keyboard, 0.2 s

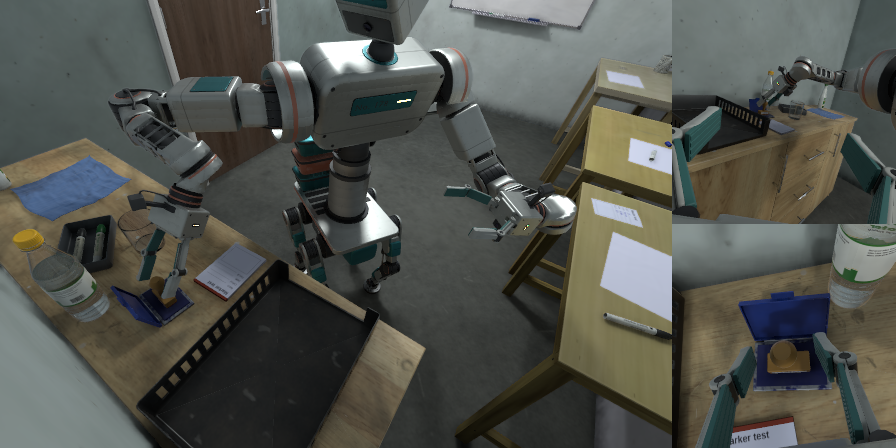R -347 558 382, -33 77 -55, -85 1 52, 69. L 309 449 526, -99 -11 -13, -13 0 99, 132. Camera 632, 4 69 72, 100 -6 0

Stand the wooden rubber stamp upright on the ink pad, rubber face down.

R> d7 r21 w12 q1 z5
